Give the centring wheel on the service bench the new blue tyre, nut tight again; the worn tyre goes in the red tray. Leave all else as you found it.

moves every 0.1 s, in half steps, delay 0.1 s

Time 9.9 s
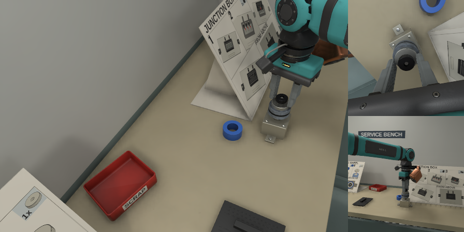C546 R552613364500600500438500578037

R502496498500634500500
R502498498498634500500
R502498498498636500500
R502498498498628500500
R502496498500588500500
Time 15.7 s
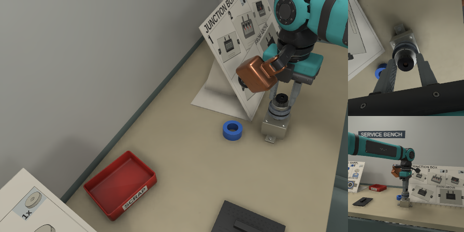C546 R552613364500600499572499431036

R502498498502628502500
R500498498502626502500
R500496496500628500500
R502496496500628500500
R502498498500628500500
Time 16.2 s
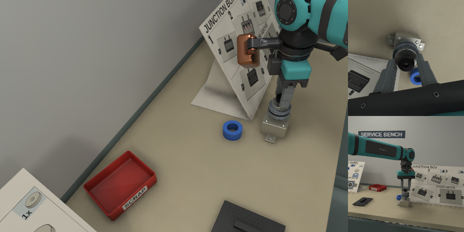C546 R552613364500600500482500402036

R502498498502626500500
R502498498502626500500
R502498498500628500500
R502496498500628500500
R500498498500628500500
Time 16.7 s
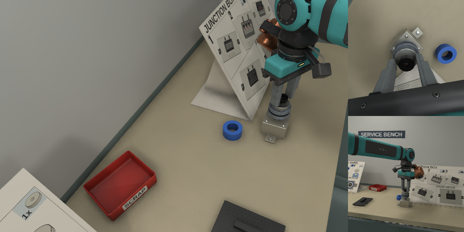C546 R552613364500600500408500460036

R500498498500628498500
R502498496500628498500
R502496498500628500500
R502496498500626500500
R502498498500626500500
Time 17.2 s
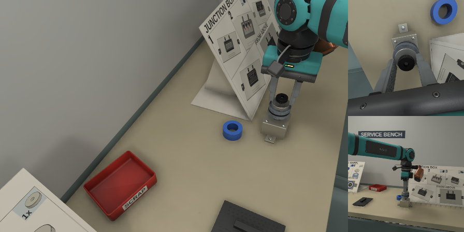C546 R552613364500600500416500555036

R500498498500628500500
R500498498500628500500
R502496498500628500500
R502498498500628500500
R502498498500628500500
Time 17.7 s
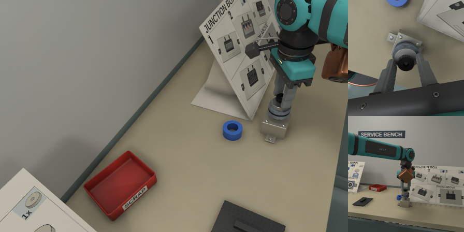C546 R552613364500600500499500600036

R502498498500620500500
R502498498498584500500
hold
hold
hold
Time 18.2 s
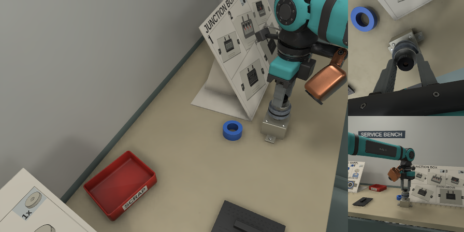C546 R552613364500600500569500573036

hold
R502496496500500500464
hold
hold
hold
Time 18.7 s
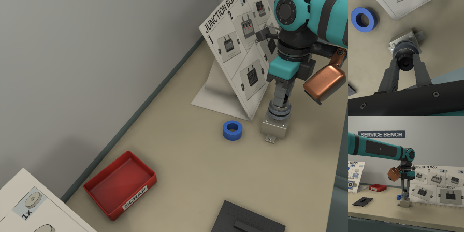C546 R552613364500600499569500572026

R502496498502476500500
R502496498502434500500
R502496498500396500500
R502496498500378500500
R502496498500374500500
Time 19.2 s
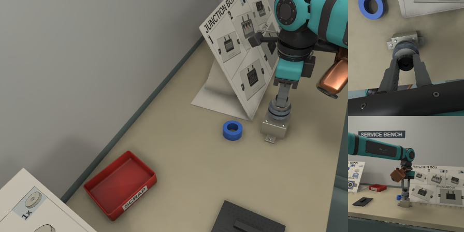C546 R552613364500600500533500594025

R502496498500372500500
R502496498500372500500
R502496498500372500500
R502496496500374500500
R502496496500372500500
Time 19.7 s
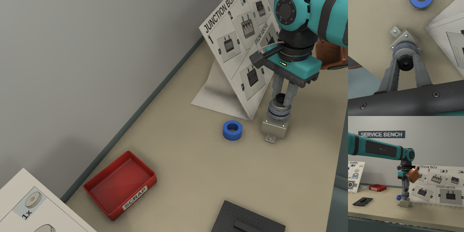C546 R552613364500600500440500580025

R502496496500372500500
R502496496500372500500
R502496496500372500500
R502496496500372500500
R502496496500372500500
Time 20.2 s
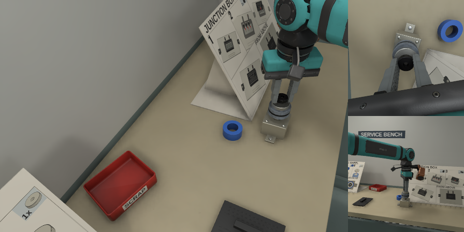C546 R552613364500600500400500494025

R502496496500374500500
R504496496500374500500
R504496496500372500500
R504496496500372500500
R504496496500372500500
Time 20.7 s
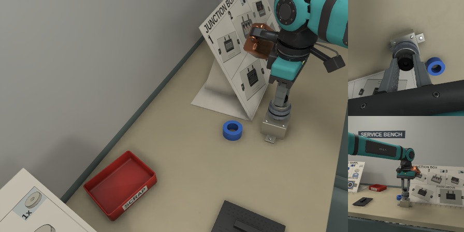C546 R552613364500600500450500414025

R504496498500372500500
R504496498500372500500
R504496498500372498500
R504496498500372498500
R504496498500372500500
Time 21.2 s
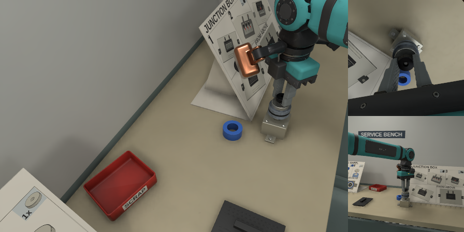C546 R552613364500600500544500410025

R504496498500374500500
R504496498500374500500
R504496498500372500500
R502496498500396500500
R502496498500438500500
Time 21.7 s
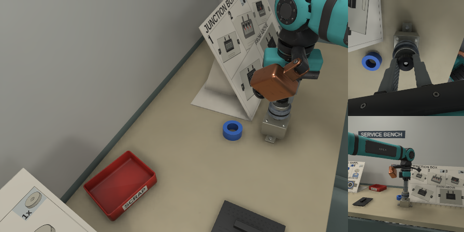C546 R552612364500600500599500487025

hold
hold
hold
hold
R502496498500500500511
hold
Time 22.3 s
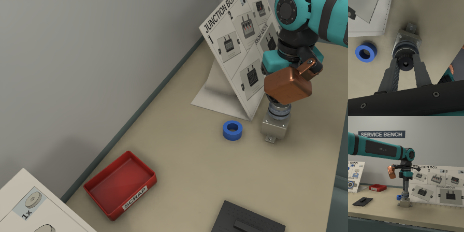C546 R552612364500600500600500505025

hold
R502498498
R502498498500524500500
R502498498500566500500
R502498498500602500500
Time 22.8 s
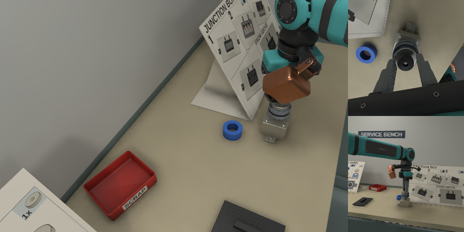C546 R552612364500600500600500497036

R502498498502622500500
R502498498502628500500
R502496498500628500500
R502496498500628500500
R502498498500628500500
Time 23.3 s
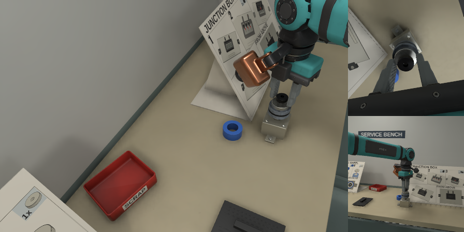C546 R552612364500600500557500418036

R502498496500628500500
R500498496502628500500
R500498498502628500500
R500498498502628500500
R502498498500628500500
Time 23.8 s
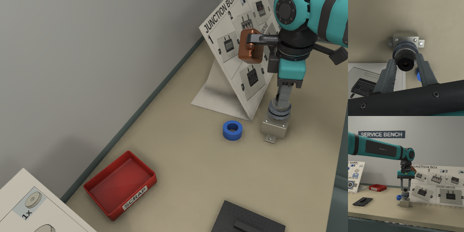C546 R552612364500600500463500407036

R502496498500628500500
R502496498500628500500
R502496498502628500500
R502498498502628500500
R502498498500628500500
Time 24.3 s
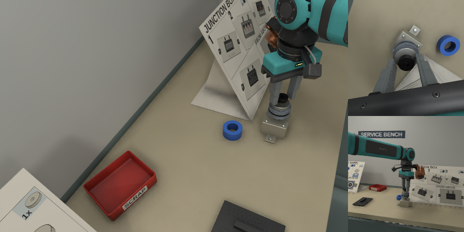C546 R552612364500600500402500480036

R502498498500628500500
R502498498500628500500
R500498496500628498500
R500498496500628500500
R500498498500628500500
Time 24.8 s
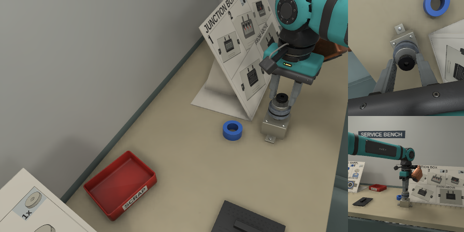C546 R552612364500600500430500571036

R502496498500628500500
R502496498500630500500
R502498498500630500500
R502498498500628500500
R502498498498628500500
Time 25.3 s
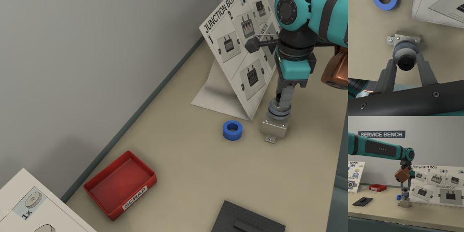C546 R552612364500600501522499598036

R502498498498604500500
R502498498500562500500
R502498498500524500500
hold
hold
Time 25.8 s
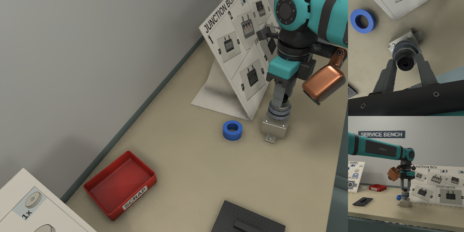C546 R552612364500600500571500570036

hold
R502496498500500500464
hold
hold
hold
R502496498500476500500
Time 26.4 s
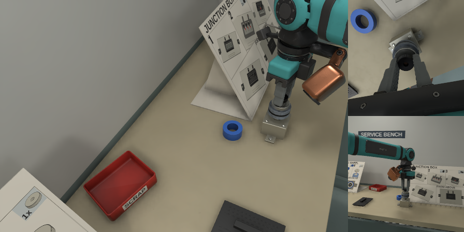C546 R552612364500600500571500570026

R502496498500434500500
R502496498500396500500
R502496498500378500500
R502496498500372500500
R502496498500372500500
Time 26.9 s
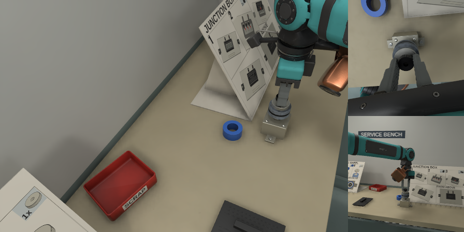C546 R552612364500600500527500596026

R502496498500372500500
R502496498500372500500
R502496496500372500500
R502496496500372500500
R502496496500372500500
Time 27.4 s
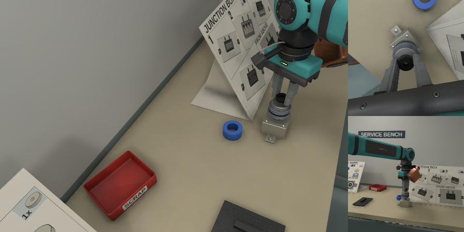C546 R552612364500600500434500575026

R502496496500372500500
R502496496500372500500
R502496496500372500500
R502496496500370500500
R504496496500370500500
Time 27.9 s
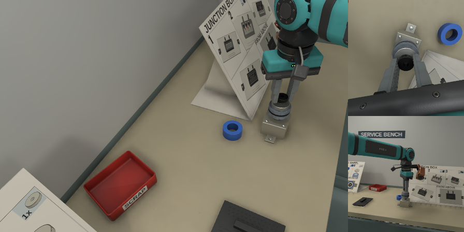C546 R552612364500600500401500486026

R504496496500372500500
R504496496500372500500
R504496496500372498500
R504496496500372498500
R504496498500372500500
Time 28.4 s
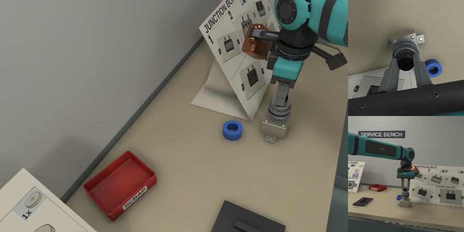C546 R552612364500600500457500410026

R504496498500372500500
R504496498500372500500
R504496498500372500500
R504496498500372500500
R504496498500372500500
